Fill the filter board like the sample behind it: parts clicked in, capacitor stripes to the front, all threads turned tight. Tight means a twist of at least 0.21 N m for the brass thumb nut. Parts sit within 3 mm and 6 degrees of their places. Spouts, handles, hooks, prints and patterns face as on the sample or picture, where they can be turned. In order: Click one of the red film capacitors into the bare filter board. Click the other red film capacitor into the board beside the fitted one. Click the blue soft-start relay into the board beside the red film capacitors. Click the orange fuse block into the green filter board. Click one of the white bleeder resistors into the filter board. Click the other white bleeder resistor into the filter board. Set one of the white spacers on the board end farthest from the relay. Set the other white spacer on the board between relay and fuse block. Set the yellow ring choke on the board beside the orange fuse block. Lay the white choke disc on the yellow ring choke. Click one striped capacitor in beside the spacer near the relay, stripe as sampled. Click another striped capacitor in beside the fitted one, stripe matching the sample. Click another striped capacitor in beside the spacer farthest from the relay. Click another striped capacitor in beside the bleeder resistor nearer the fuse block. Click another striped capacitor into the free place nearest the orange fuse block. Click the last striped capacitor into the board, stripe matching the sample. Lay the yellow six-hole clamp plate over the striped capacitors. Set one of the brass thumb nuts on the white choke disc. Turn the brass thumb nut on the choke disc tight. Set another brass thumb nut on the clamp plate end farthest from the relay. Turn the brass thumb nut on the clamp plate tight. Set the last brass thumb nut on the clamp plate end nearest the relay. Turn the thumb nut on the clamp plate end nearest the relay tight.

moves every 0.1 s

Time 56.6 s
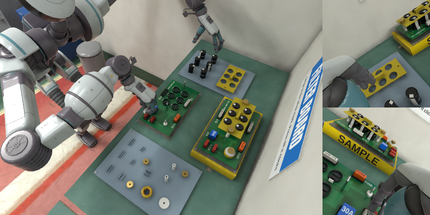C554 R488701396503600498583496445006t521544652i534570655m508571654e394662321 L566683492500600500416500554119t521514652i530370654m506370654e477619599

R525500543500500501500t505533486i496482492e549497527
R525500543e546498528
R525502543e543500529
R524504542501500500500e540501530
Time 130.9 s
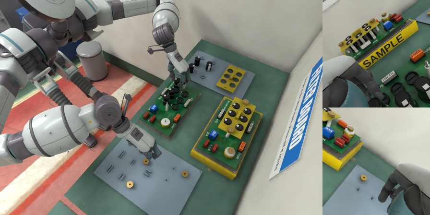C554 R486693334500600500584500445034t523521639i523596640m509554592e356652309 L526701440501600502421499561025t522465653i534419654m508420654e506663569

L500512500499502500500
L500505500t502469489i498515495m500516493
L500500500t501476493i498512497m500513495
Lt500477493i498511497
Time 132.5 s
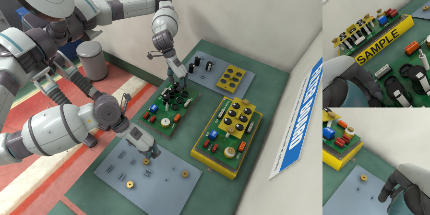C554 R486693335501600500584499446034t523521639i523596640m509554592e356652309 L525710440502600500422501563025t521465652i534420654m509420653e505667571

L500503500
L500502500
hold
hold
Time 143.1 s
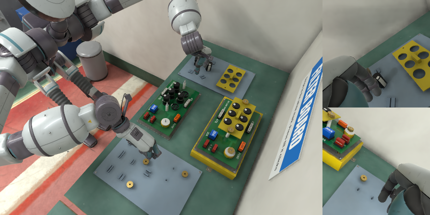C554 R486693334500600500584499445034t523521639i523596640m509554592e356652309 L559695461499600500444500417051t521478653i533406654m509407654e508619543

L529503539500506499500e496518538
L528503538500506499500e496523537
L527505536500506499500
L524508532499505500500
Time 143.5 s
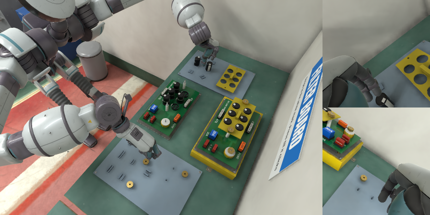C554 R486693334500600500584499445034t523521639i523596640m509554592e356652309 L571696478500600500437500422051t521478653i533406654m509406654e506628559

L519511526499504500500
L512515516500503499500
L506517508500502499500e501518508
L502511502e501515506
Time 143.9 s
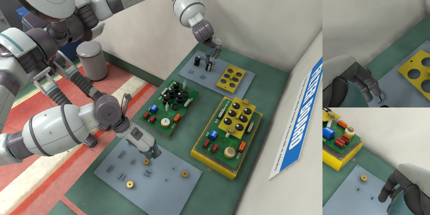C554 R486693334500600500584499445034t523521639i523596640m509554592e356652309 L576702485500600499433499426051t521478653i533406654m509406654e505634566

hold
hold
hold
hold
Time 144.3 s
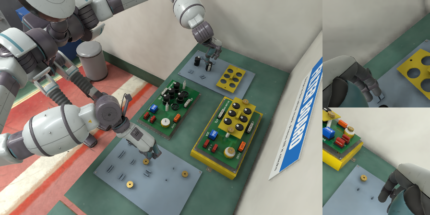C554 R486693334500600500584500445034t523521639i523596640m509554592e356652309 L576703486500600499433499426051t521478653i533406654m509406654e505635567

L500501500
hold
L500501500
hold
hold
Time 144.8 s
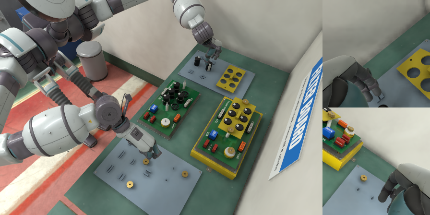C554 R486693334500600500584500445034t523521639i523596640m509554592e356652309 L576704486500600499433499426051t521478653i533406654m509406654e505636566

L500510500t500498500i500501500m500502500
L500518500t500495500i500504500m500505500
L500521500m500505500
L500517500t500496500i500504500m500505500
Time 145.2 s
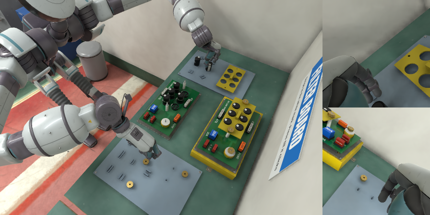C554 R486693334500600500584500445034t523521639i523596640m509554592e356652309 L576708486500600499433499426045t521475653i533409654m509410654e506638566

L500511500t500496500i500504500m500505500
L500507500t500496500i500504500m500505500
Lt500496500i500504500m500505500
L500501500t500496500i500504500m500505500
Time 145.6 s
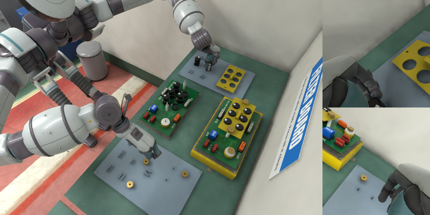C554 R486693334500600500584500445034t523521639i523596640m509554592e356652309 L576713486500600499433499426034t522470653i533414654m509417655e506640566

Lt500496500i500504500m500505500
Lt500499500i500504500m500500499
Lt500501500i500504501m500499500
Li500501501
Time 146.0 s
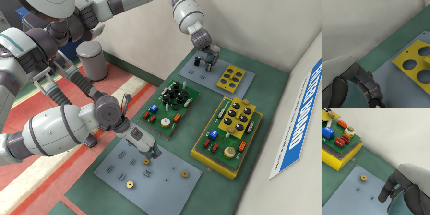C554 R486693334500600500584500445034t523521639i523596640m509554592e356652309 L576713486500600499433499426030t522469654i533418655m509418654e506640566

Lt501485497i499504499m500508498
Lt502474493i499510496m499513495
Lt502477493
L500499500t502475492i499512496m499513495
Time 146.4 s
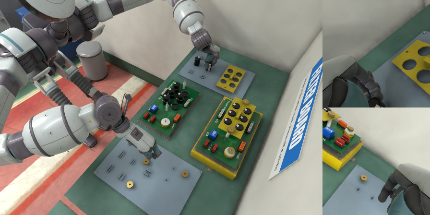C554 R486693334500600500584500445034t523521639i523596640m509554592e356652309 L576713486500600499433499426026t522465653i534419654m509419654e506640566

hold
hold
hold
L499484499500505500500e496493506
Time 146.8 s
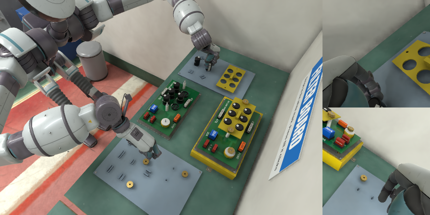C554 R486693334500600500584500445034t523521639i523596640m509554592e356652309 L576713486500600499433499426026t522465653i534419654m509419654e506639566

L498469497500512500500e493487510
L492459489500520500500t501474492i498513496m500514495e491486513
L484458480500526500500t502473491e492496515
L477466470500529500500t502469489i498515495m499516493e495502511
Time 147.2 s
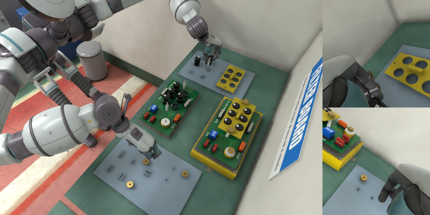C554 R486693334500600500584500445034t523521639i523596640m509554592e356652309 L572695479500600500413500451026t522465653i534419654m509419654e503635571

L473476463500530500500t503466487i497517494m499518492
L470486459500530500500
L469491457499530501500
L468497457499530501500e501497497
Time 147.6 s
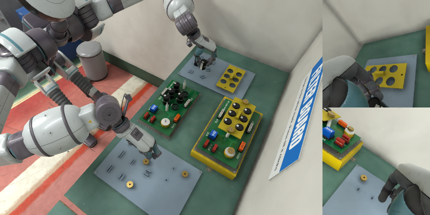C554 R486693334500600500584500445034t523521639i523596640m509554592e356652309 L559689461500600500400500495025t522465653i533419654m509419654e502635572

L467500457499530501500e502496494
L467501457499530501500e504499490
L468501456499530501500e505499489
L467501456499529501500e506498486
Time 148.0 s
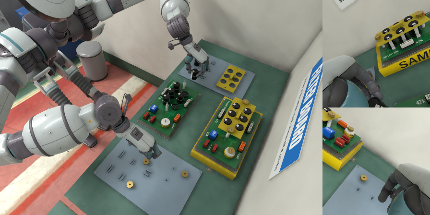C554 R486693334500600500584500445034t523521639i523596640m509554592e356652309 L547689445500600501406499533025t522465653i533419654m509419654e504634567

L467500456499529501500e507499483
L467501456499530501500e508500480
L468502456499530501500e508499479
L468505457499530501500e509501475
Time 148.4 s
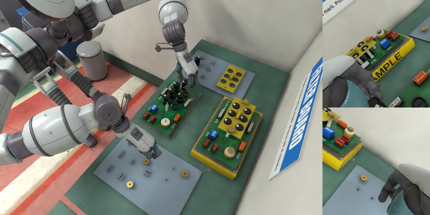C554 R486693334500600500584500445034t523521639i523596640m509554592e356652309 L532690423500600501433499575025t522465653i533419654m509419654e508633559

L470511460499529501500e509504476
L477520468499526501500
L485529479499522501500
L492530489499516502500
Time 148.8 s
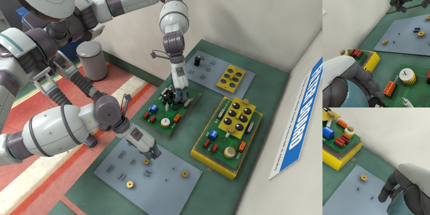C554 R486693334500600500584500445034t523521639i523596640m509554592e356652309 L524698411501600501465499594025t522465653i533419654m509419654e511636549

L497526496499510502500
L499515499499505501500
hold
L500500500
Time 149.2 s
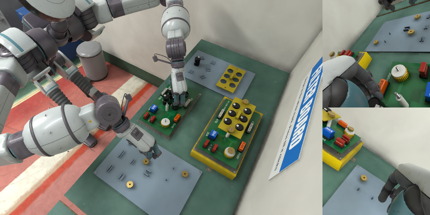C554 R486693334500600500584500445034t523521639i523596640m509554592e356652309 L523704410500600501471499596025t522465653i533419654m509419654e512640549

hold
L501501500
L500506500e500500501
L500511500e500500501
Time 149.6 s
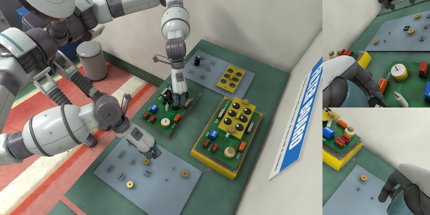C554 R486693334500600500584500445034t523521639i523596640m509554592e356652309 L523706410500600500471499596025t522465653i533419654m509419654e513641549

L500512500
L500510500
L500510500
L500513501
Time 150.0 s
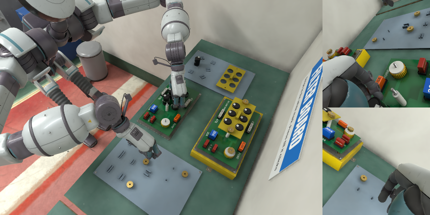C554 R486693335500600500584499445034t523521639i523596640m509554592e356652309 L523709410500600500471500596025t522465653i533419654m509420654e513642549

L500517501500500501500
L499520501
hold
L500514501
